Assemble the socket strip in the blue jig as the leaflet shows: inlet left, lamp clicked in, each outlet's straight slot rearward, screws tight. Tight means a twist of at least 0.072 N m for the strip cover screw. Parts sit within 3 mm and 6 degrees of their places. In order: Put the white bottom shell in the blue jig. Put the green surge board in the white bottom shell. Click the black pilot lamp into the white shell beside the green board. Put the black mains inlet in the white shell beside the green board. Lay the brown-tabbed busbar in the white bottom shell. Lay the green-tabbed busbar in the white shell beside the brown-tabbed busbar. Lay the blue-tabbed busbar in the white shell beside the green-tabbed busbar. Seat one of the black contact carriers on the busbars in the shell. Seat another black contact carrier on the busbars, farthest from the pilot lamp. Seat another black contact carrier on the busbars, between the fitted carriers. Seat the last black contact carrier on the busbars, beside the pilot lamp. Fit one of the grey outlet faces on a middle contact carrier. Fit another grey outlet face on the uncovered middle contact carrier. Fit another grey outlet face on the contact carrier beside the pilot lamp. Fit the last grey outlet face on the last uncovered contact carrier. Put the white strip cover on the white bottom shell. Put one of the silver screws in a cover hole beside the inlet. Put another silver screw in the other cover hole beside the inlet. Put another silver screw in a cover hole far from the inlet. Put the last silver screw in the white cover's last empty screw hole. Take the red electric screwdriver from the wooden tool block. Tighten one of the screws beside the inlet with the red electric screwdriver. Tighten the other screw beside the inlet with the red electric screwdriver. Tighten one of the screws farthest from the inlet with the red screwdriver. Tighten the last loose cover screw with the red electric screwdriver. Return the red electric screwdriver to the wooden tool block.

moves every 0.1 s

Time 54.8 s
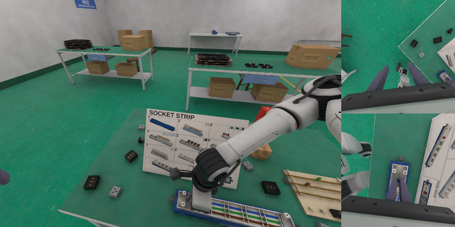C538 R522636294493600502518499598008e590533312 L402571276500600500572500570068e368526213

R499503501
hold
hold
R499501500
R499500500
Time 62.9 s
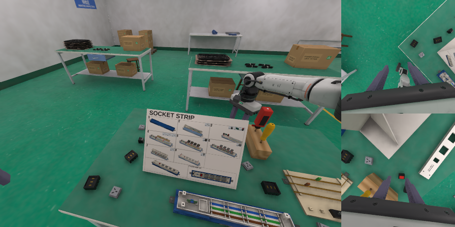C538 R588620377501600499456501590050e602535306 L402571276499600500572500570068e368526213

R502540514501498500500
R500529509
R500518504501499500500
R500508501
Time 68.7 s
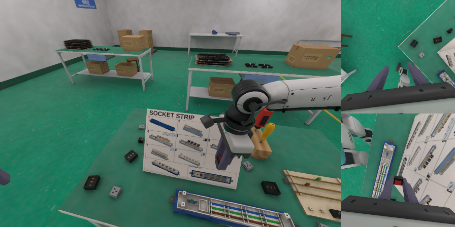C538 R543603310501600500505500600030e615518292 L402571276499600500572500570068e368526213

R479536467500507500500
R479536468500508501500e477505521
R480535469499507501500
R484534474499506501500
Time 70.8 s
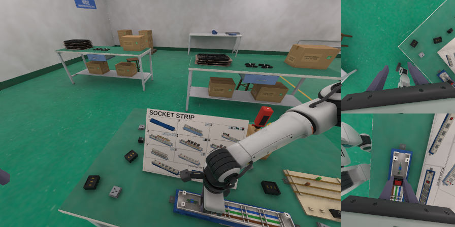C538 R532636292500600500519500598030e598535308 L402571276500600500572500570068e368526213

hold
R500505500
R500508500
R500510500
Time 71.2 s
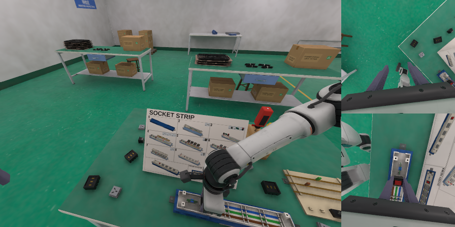C538 R532637292500600501519499598030e597535309 L402571276500600500572500570068e368526213

R500511500
hold
hold
R500508500499500500511
hold
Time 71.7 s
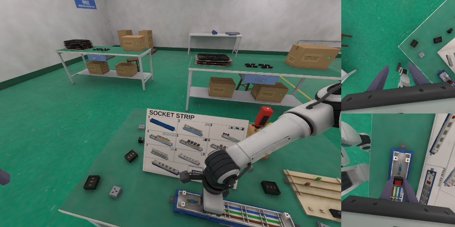C538 R532637292500600500519500598030e597536309 L402571276500600500572500570068e368526213

hold
R500508500500500501500
hold
hold
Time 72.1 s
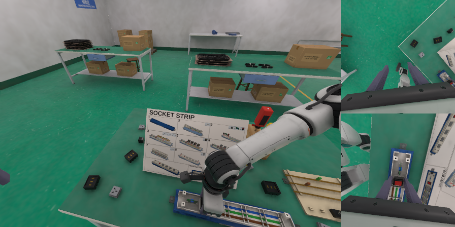C538 R532638292500600500519500598041e597536309 L402571276500600500572500570068e368526213

hold
hold
R500500501 L499505506500497500480
R501494501 L498511512500494500500
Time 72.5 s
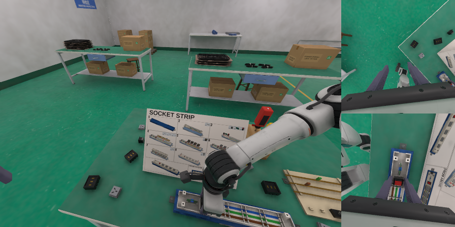C538 R532638292500600500519500598041e597536309 L402572277500600500570500572068e368526213

R502482502 L497519519500490500500
R505470504 L495525525500487500500
R511463508e520477485 L494529530500485500500
R517460513e526474479 L494531532501483500500
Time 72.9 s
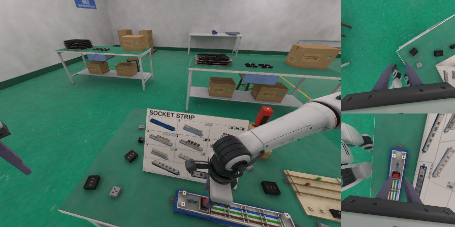C538 R536624295499600500518500598041e604530304 L400583289500600499554501584048e369526220

R522459516e532480472 L495531532501483500500
R525459517 L495531532501483500500
R526459518 L494532532501483501500
R526458519 L494532532501483501500
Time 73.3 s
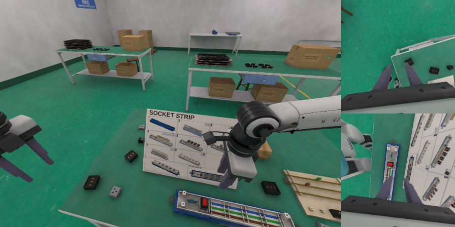C538 R546606303499600500518500598041e618523291 L397597302500600499530501595048e371528231

R526458519 L494530531501484500500e508504524
R526459519 L494527529501485500500
R526459520 L496521522501488500500
R526459520 L498514514501493501500
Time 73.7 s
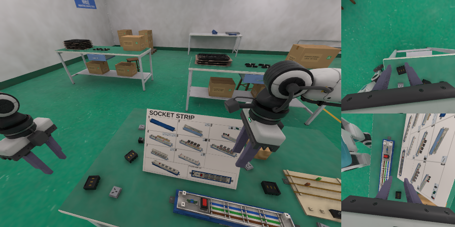C538 R557588311498600500518500598041e626524280 L395608313500600499510501599048e375531242

R525460518 L498506507501497501500
R523463516 L499501503501499500500
R517472513
R511482509e498491499 L500500500
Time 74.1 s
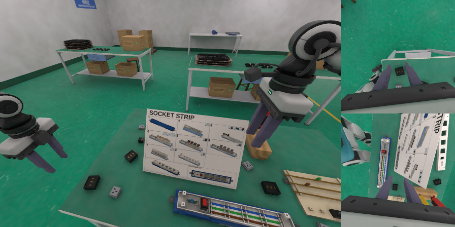C538 R566573317499600500518500598041e628523277 L395609315500600500509500600048e375532243

R506491505e498493500
hold
hold
hold
B500500499
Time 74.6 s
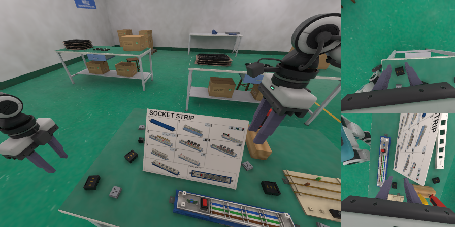C538 R567572318499600500518500598041e628521277 L395609315500600500509500600048e375532243

B500500491
B500500478
B500500462
R502501499 L502500501 B500500449
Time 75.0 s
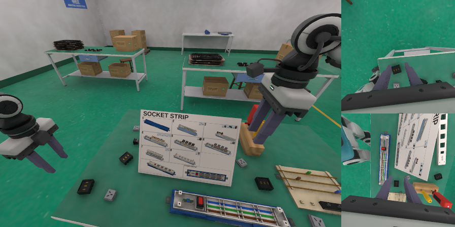C538 R567572318500600500518500598041e628521277 L395609315500600500509500600048e375532243

R502500499500501500500 B500500439
B500500433
R500500500 B500500430
L500500500 B500500432
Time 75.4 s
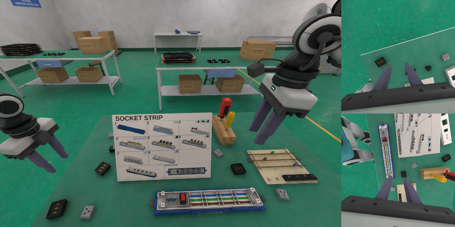C538 R567572318500600500519500598041e628522277 L395609315500600500509500600048e375532243

B500500438
B500500447
B500500459
B500500474
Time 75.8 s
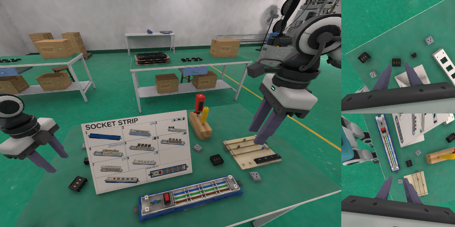C538 R567572318499600500519500598041e628522277 L395609315500600499509501600048e375532243

R499500500 L499500499 B500500489
R498500501
hold
hold
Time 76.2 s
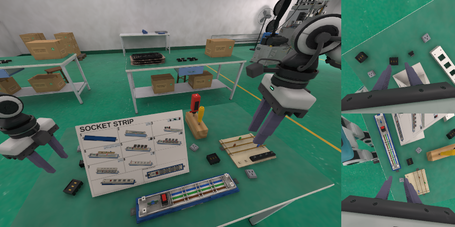C538 R567572318500600500519500598041e628521277 L395609315500600500509500600048e375532243

R501500500500499500500 L500500500
hold
hold
hold
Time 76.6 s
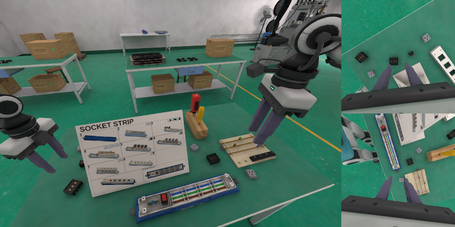C538 R567572318500600500518500598041e628522277 L395609315500600500509500600048e375532243

L498503507500496500500
L497508515500491500500
L495517525500486500500
L493525531500482500500
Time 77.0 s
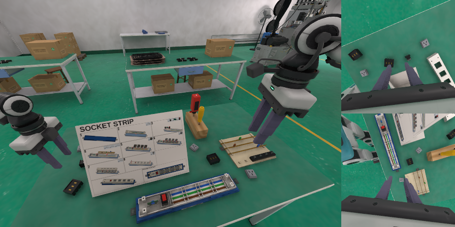C538 R567572318500600500518500598041e628522277 L393614323500600499493501600048e378534249

L493534530500483500500
L494540526501485500500
L496539519501489501500
L498534512501493501500e513514513
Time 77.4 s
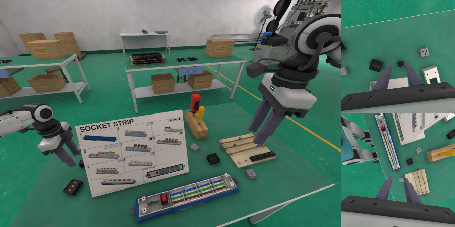C538 R567572318500600500518500598041e628522277 L391631332501600499473501596048e386542260

L499525506
L499516502
L500508500
hold
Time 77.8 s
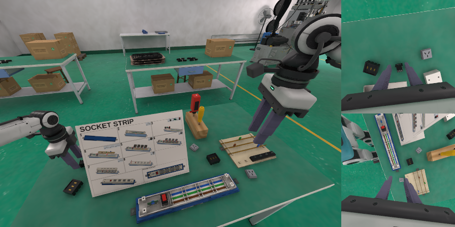C538 R567572318500600500518500598041e628522277 L390637333500600500471501596048e389546262

hold
L499500501501497500500
L499501502501495500500
L499505501500495500500
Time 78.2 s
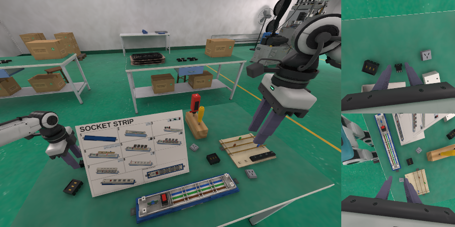C538 R567572318500600500518500598041e628522277 L390637334500600501467500594048e388546262

L500509501
L500510500500499501500
L499509500
L500505500
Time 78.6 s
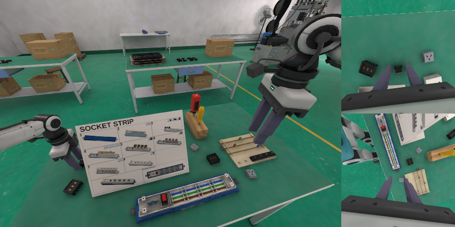C538 R567572318500600500518500598041e628522277 L390641334499600500465499594048e389548263

hold
hold
hold
L500500500500500499460
L500500500500500499460
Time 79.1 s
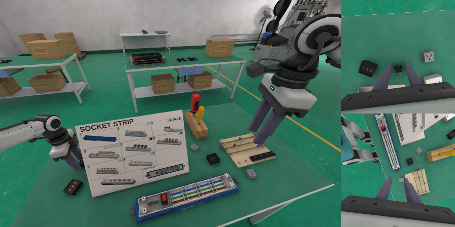C538 R567572318500600500518500598041e628522277 L390641334500600500465500594048e389548263

L499500500500500500460
hold
L500500500500500500471
hold
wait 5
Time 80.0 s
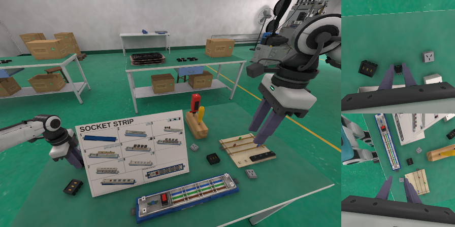C538 R567572318500600500518500598041e628522277 L390641334500600500465500594029e389548263

L500497500
L500491500
L500479500
L500468499
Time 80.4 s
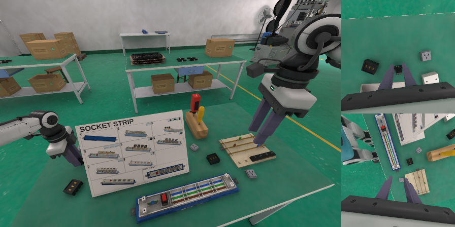C538 R567572318500600500518500598041e628522277 L390635334500600501465499594029e388546262

L501464491
L503468482e483478481
L507479469
L510490457499501500500
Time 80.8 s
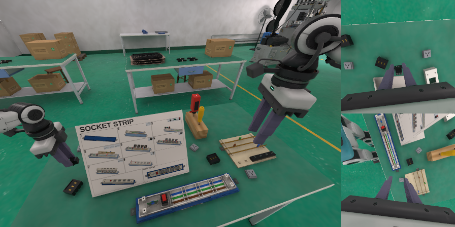C538 R567572318500600500518500598041e628522277 L392623323499600501466499594029e381538253

L513497451
L517499450
L521501450498501499500e486496468
L525501452
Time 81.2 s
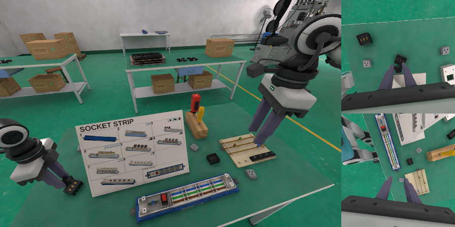C538 R567572318500600500518500598041e628522277 L400622302499600501467499594029e372536237

L530500456499502499500
L535501459
L540501465499501500500
L544500472499502500500
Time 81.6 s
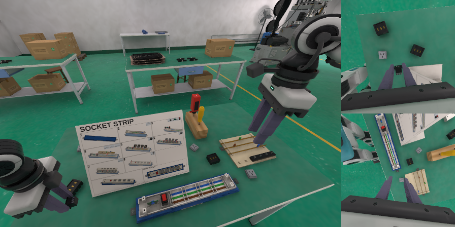C538 R567572318500600500518500598041e628522277 L417622286499600501469499595029e370536229

L549500480e508498523
L551501487499501499500e512499533
L553500494499502499500e518500542
L554500499e524502547
